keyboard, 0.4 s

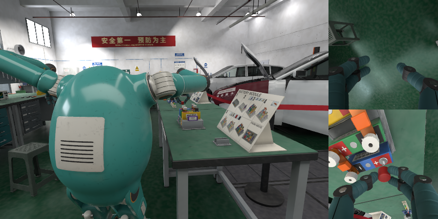R 137 213 1374, 6 93 37, -97 -3 24, 16, tips 0 -17 145, 12 16 146, -12 16 146. L -742 176 1172, -19 95 25, 73 31 -61, 50, tips 0 34 145, 12 -33 147, -12 -32 147. Base. Camera 378, 0 19 98, 100 3 0

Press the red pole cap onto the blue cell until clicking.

R> a1 f20 w2 j1 x15 thumb 0 3 -1 index 0 -2 -1 middle 0 -1 0 L> x1
